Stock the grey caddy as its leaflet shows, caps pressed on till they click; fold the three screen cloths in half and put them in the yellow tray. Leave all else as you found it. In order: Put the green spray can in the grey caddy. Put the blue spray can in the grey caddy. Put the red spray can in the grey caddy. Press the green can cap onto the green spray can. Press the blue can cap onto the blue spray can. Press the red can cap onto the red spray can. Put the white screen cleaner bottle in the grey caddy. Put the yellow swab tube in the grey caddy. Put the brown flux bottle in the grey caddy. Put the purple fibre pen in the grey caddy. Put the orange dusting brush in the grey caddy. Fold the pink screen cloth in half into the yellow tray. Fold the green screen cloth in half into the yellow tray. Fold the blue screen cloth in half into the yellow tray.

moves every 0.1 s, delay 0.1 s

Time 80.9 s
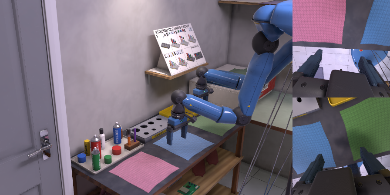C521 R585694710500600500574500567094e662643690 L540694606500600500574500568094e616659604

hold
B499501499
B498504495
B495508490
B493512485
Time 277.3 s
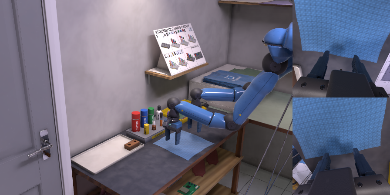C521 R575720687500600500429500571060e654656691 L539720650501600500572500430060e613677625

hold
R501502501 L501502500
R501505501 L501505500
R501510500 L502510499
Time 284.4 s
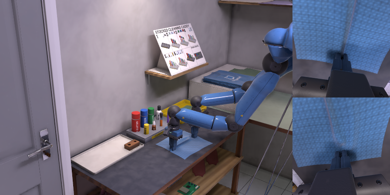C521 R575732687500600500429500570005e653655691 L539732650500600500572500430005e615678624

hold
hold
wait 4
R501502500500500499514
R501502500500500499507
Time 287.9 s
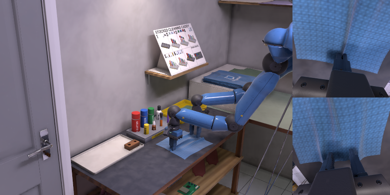C521 R577730687500600500428500570040e655657691 L539732650500600500572500430002e615678624

hold
hold
hold
hold
hold
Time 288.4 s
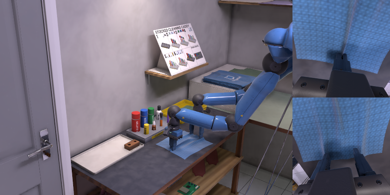C521 R578729686500600500428500570060e657659690 L539732650500600500572500430002e615678624

hold
hold
R499501500
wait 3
R499501499500501500497
R499502498500501500490
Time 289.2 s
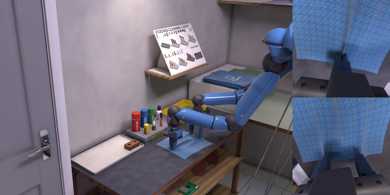C521 R578729686500600500429500570060e656658690 L539732650500600500572500430002e615678624

R500503498500501500500
R500504498500501500488
R500505498500501500500
R499505499
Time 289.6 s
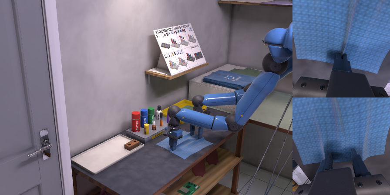C521 R578731685500600500430500571048e656658690 L539732650500600500572500430002e615678624

R500506500
R500506500
R500505500
R500504500
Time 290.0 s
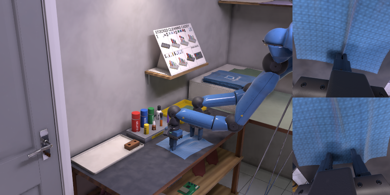C521 R578732685500600500430500571048e655657690 L539732650500600500572500430002e615678624

hold
hold
R500504500500500500495
hold
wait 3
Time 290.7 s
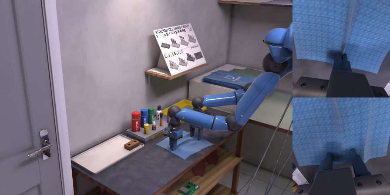C521 R578732685500600500430500572045e655657690 L540732650500600500572500430002e615678624

hold
R500504500500500500495
hold
R500504500500500500497
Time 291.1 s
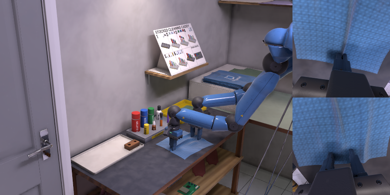C521 R577732685500600500430500572040e655657690 L539732650500600500572500430002e615678624

hold
R500504500499500500496
hold
R501504500
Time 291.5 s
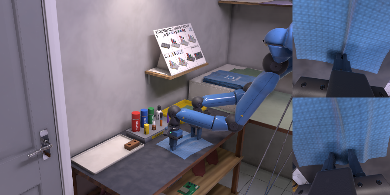C521 R577732685500600500430500572034e655656690 L539732650500600500572500430002e615678624

hold
R501504500500500500495
hold
hold
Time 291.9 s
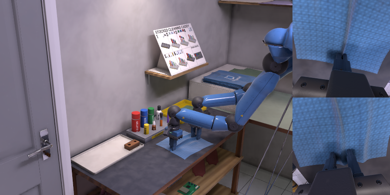C521 R577732685500600500430500572030e655657690 L539732650500600500572500430002e615678624

hold
R501504500500500500494
hold
hold
hold
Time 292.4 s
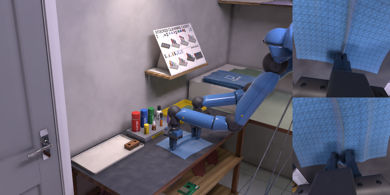C521 R577732685500600500430500572025e655657690 L539732650500600500572500430002e615678624

R501504500500500500495
hold
hold
hold
R501504500500500500494
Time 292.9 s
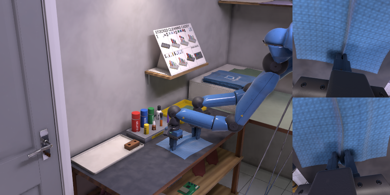C521 R577732685500600500430500572020e655657690 L539732650500600500572500430002e615678624

hold
hold
hold
R500504501500500499495
hold
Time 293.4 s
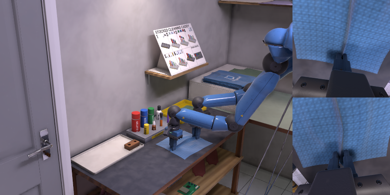C521 R577732685500600500430500572011e655657690 L540732650500600500572500430002e615678624

hold
R501503500500500500497
hold
R501503500500500500504
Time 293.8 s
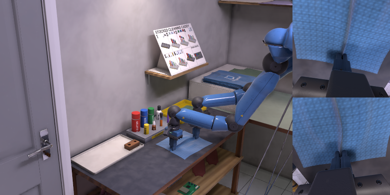C521 R577732685500600500430500572006e655656690 L539732650500600500572500430002e615678624

R501503500500500500497
hold
hold
hold
hold
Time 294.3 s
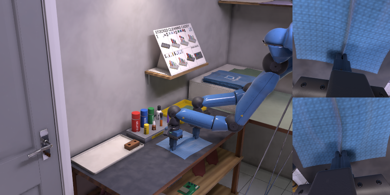C521 R577732685500600500430500572003e655657690 L539732650500600500572500430002e615678624

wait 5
R501501500 L500500500
R501499500 L500498500
R501494500 L500494500
R500489500 L501489500
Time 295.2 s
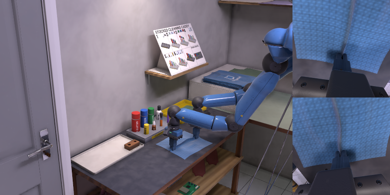C521 R577732685500600500430500572003e656657690 L539732649500600500572500430002e615678624

R500485500 L501484500
R501482500 L500481500
R500479501500500501500 L500478500
R499476502501500502500 L500476500501499501500
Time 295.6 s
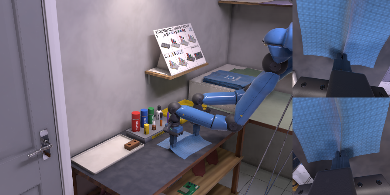C521 R578726685500600500430500572003e657659690 L540726650500600500572500430002e615678625

R499472503504499503500 L500473502504499504500
R499470503506499505500 L501471502506500506500
R499472504507499507500 L501472502507500507500
R499475505508499508500 L501474503507499508500
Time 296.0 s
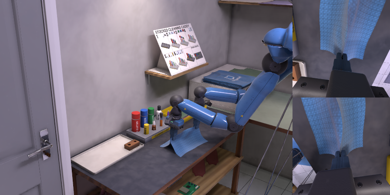C521 R577714686495600505430493571003e660661689 L539714650494600505572508431002e616678624

R498475506508499508500 L501476503507499508500
R498476506508499508500 L501477503508500508500
R497476506508499508500 L501477504508500508500
R499477508508499508500 L501476505508499508500
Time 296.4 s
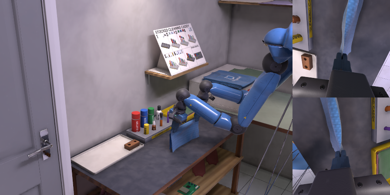C521 R576703688482597517431476568003e664665687 L540703651482597516570524433002e620680622

R503479514508499508500 L505479511508499508500
R507482520507499507500 L510482518507499508500
R511489526506499506500 L513488525505499506500
R514495529504499504500 L515495528503500504500
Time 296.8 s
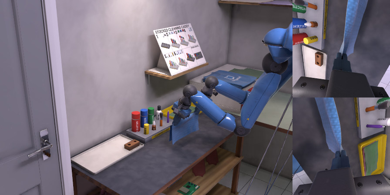C521 R577694694471592527433460563003e668669687 L542694656471592527568540438002e625682621

R515498530503500503500 L516498529503500503500
R515499530502500502500 L516499529503500502500
R515499530502499502500 L516499529502499502500
R515499530503499502500 L516499529502499503500
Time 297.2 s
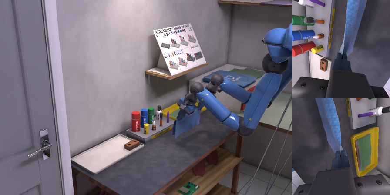C521 R584692707466589531435454560003e676674692 L549692669466589531566546440002e630683622

R515499529503500503500 L516499529503500503500
R516499529502500503500 L516499529503500502500
R516499530502500502500 L516499528502500502500
R515499530503499502500 L516499529502500503500
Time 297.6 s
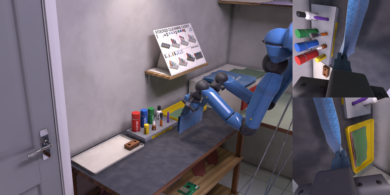C521 R591692720462586533436449558003e684678696 L556692682462587533565550443002e634684624

R515499529503499502500 L516499529503499503500
R515499529502500503500 L516499528503499502500
R516499530502500503500 L516498528502500502500
R515499530503500503500 L516498529502500503500
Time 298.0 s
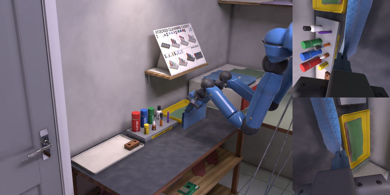C521 R597691733459584536437445556003e691680700 L563692694459584536563554445002e637684626

R515499530503500502500 L515499529503499503500
R514499530503499502500 L514499530503499503500
R512499531503499503500 L513499530503500503500
R510499532503500504500 L511499531503500503500
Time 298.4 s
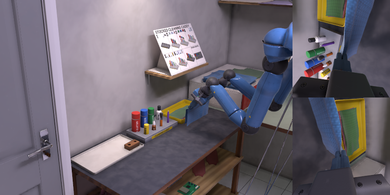C521 R604691746455581539439441553003e697682702 L570691707455581538561559448002e638683630

R508499532504500504500 L509498532504500503500
R506498533504500504500 L506498533504500504500
R504499533504500505500 L503499533504500505500
R501499533504500505500 L501499533504500505500
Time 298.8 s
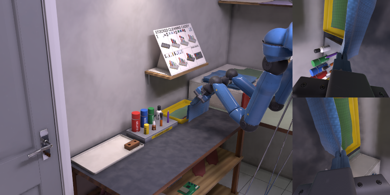C521 R608691761451576542442435550003e700683705 L574691721451576542558565451002e638682635

R498499533505501505500 L498499533504500505500
R495499533505501505500 L495500533505500505500
R490500532505500506500 L490500532505501506500
R486500531505500506500 L485500530505501506500
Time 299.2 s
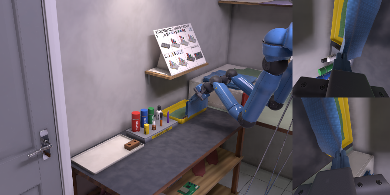C521 R607691775446569547448428545003e700682708 L573691736445570546553572455002e637680642

R481500528505500506500 L481500527505500506500
R478500525505500505500 L478500525505500506500
R476501523505500505500 L475501523505500505500
R474501522504500505500 L473502521504500505500
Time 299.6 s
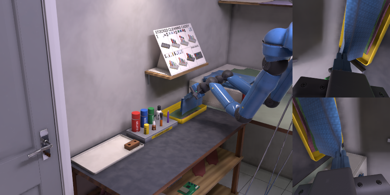C521 R599691788440561552454421540003e696680713 L566691749440561551546579460002e634676649

R474502521504500505500 L473502520504500504500
R475502520503500504500 L474502520503500504500
R475503520502500503500 L474503520503500503500
R475503520502500502500 L475504519502500502500
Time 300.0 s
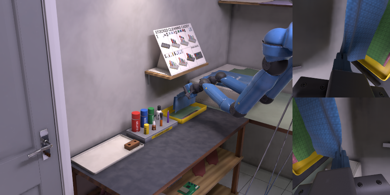C521 R588692798436554555459416535003e688676719 L554692759436554554541584465002e628671657

R478504518502500502500 L477504517501500502500
R480504516 L479504515501500501500
R483503514 L482503513501500501500
R486502511501500501500 L485502511
